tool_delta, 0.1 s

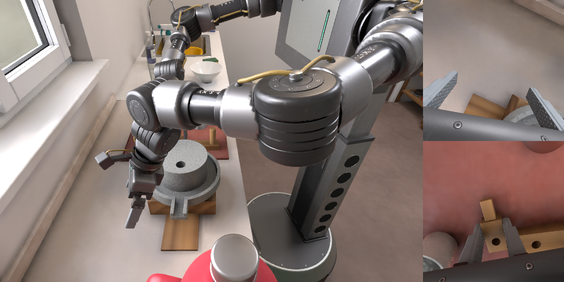R -123 634 816, 1 100 0, 99 -1 12, 29. L -188 485 383, -39 92 -10, -23 0 97, 110. Base. Camera 659, 0 62 79, 100 0 0

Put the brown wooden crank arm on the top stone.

R500500493500500500471 L500500500
